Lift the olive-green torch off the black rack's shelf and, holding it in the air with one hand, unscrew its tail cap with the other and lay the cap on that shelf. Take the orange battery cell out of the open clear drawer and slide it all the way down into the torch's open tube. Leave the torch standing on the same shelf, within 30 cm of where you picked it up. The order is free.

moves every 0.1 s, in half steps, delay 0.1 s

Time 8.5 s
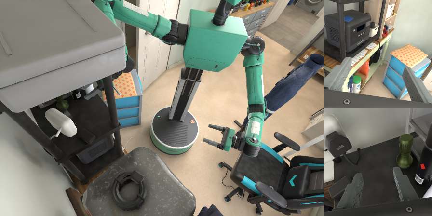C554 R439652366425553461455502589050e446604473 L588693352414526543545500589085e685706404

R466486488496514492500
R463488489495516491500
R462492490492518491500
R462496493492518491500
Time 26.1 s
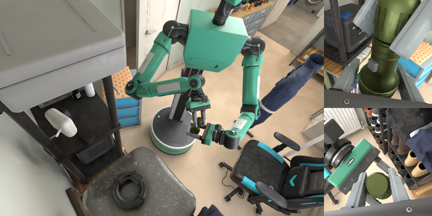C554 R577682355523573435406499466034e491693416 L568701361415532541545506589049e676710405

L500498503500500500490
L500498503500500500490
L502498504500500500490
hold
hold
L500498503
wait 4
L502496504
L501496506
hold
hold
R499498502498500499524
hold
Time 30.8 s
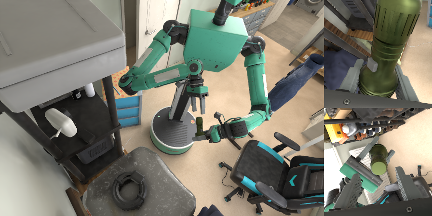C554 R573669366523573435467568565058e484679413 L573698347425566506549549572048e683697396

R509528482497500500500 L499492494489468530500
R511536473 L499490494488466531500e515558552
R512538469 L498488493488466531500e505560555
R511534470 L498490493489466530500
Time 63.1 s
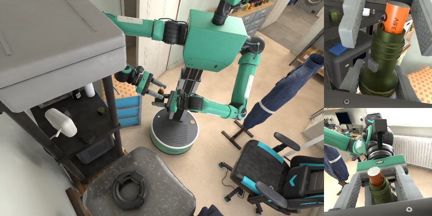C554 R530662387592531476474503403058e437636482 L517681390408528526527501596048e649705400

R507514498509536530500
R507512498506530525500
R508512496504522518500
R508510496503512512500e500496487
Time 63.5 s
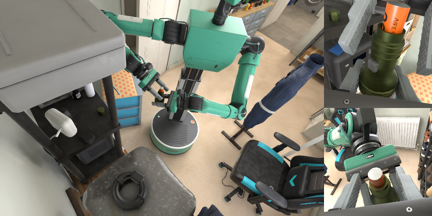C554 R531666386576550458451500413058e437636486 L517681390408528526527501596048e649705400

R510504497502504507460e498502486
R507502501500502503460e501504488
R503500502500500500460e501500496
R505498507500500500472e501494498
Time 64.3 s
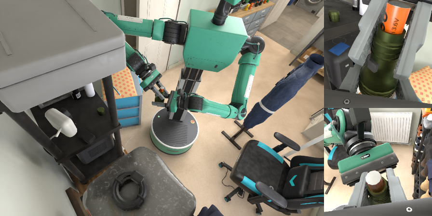C554 R532667385573552456449499414028e437636485 L517681390408528526527502596048e649705400

L503498500500500500532
hold
L503498502
hold
R495494503500504500500 L509496502
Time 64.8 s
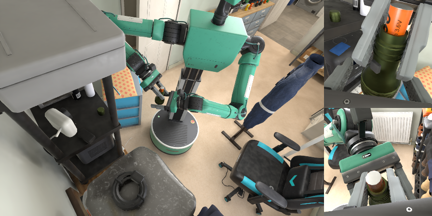C554 R532667385573552456449499414028e437636485 L517680390408528526527502596080e649705400

R478490506502512501500 L517494498
R458486508503520502500 L531490496
R445482508505528504500 L546484493
R435478505505532504500 L557480489e535502497
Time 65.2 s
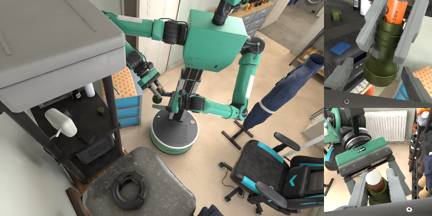C554 R527666385569553451443500418028e437639489 L520680389408528526527502596080e652705400

R433478498503534502500 L565480485
R433480491504536501500 L565480485
R435482485503536500500 L562480485
R432482483503538500500 L553482488
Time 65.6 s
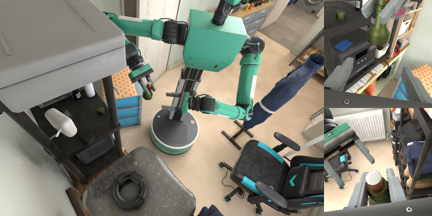C554 R511662384553556437423502437028e438645500 L533675386408528525527502596080e663705399

R428482482502540501500 L537488491
R424480481502544501500 L522492497
R421480481502546501500e503508500
R419480480502548501500
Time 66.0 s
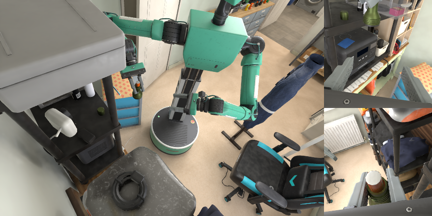C554 R498659380535557426409502458028e438647503 L540674384408528526527502596080e667704399

R420480478500550503500
R422484477499550504500
R422484477499550504500
R423486478499550504500
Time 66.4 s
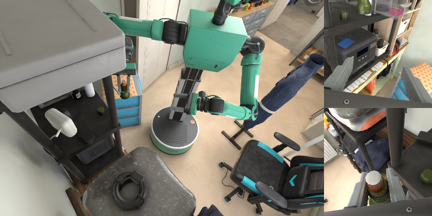C554 R480656375507558419400501492028e438647502 L540674384408528526527502596080e667704399

R426486478499550504500
R427488476498550503500
R430490473499550502500
R433494473499550502500
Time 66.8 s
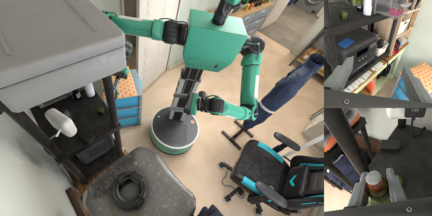C554 R464653370477557421404499527028e437642496 L540674384408528526527502596080e667704399

R435496472500548503500
R438500472500546503500
R441504474499544502500e507460437
R446512478497542500500e508462441
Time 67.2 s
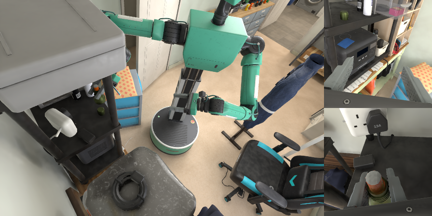C554 R447653363449556435421499561028e438633482 L540674384408528526527502596080e667704399

R447516484497540500500
R452528490499536502500
R457536497499532504500
R464540500499526504500
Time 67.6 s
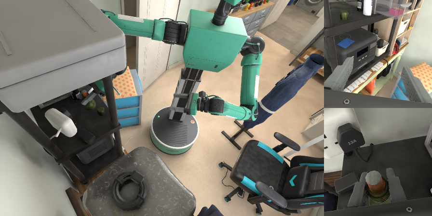C554 R437657359434555449438500579028e439630474 L540674384408528526527502596080e667704399

R472538503499520502500
R481536505499516502500
R488532506499512502500
R493526505
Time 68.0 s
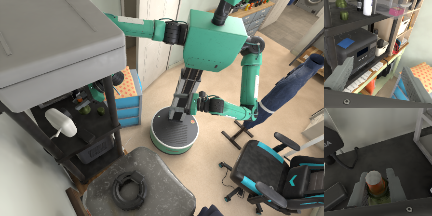C554 R430667359425553460453500588028e440630469 L540674384408528526527502596080e667704399

R499520504500504500500
R501516506
R502510504
R503504502
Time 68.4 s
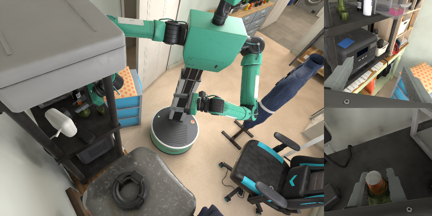C554 R429672360424553462455500589028e440631468 L540674384408528526527502596080e667704399

hold
hold
hold
R503496502500500500527
hold
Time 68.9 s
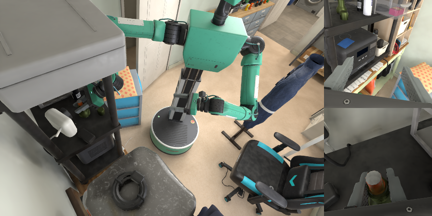C554 R429673359424553462455500589028e440631468 L540674384408528526527502596080e667704399

hold
hold
R506494505
R514490508
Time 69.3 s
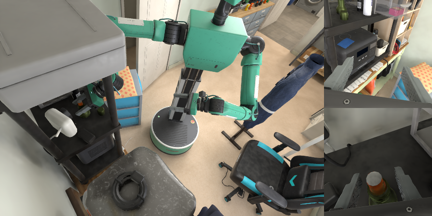C554 R429673359424553462455500589055e440631468 L540674384408528526527502596080e667704399

R525482514e501492498
R540472521e502488497
R552462528e500488503
R565456533e502490497
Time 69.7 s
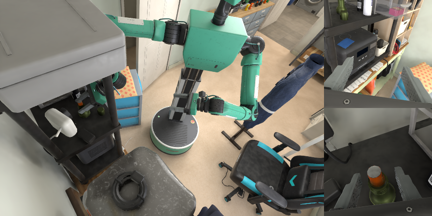C554 R434669362424553462455500589055e440629469 L540674384408528526527502596080e667704399

R573456537e502486497
R574460538
R571468535
R565478533
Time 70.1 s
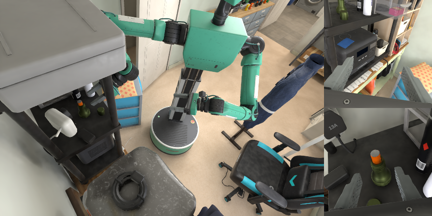C554 R448661370424553462455500589055e440627469 L540674384408528526527502596080e667704398

R553484526
R538490520
R521494512
R511496506
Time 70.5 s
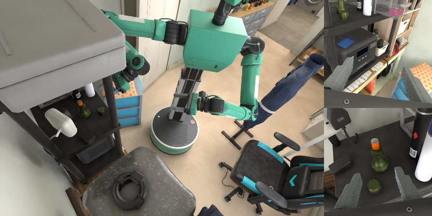C554 R458658374424553462455500589055e441626467 L540674384408528526527502596080e667704398

hold
hold
hold
hold
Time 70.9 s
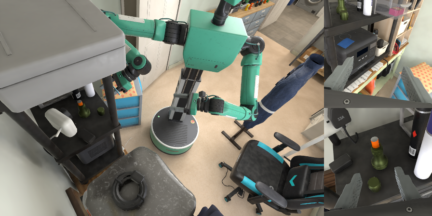C554 R458658374424553462455500589055e441626467 L540674384408528526527502596080e667704398

hold
hold
hold
hold
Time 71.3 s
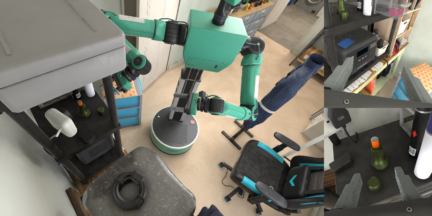C554 R458658374424553462455500589055e441626467 L540674384408528526527502596080e667704398

done
